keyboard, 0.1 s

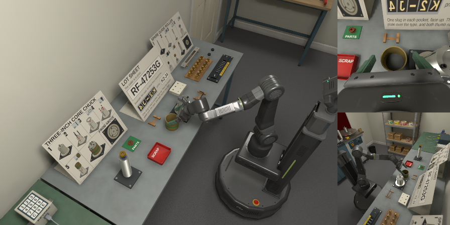R 29 1199 984, -65 72 25, 35 0 93, 106. Base. Camera 1293, 0 76 65, 100 0 0

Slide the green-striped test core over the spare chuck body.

> a3 f9 w1
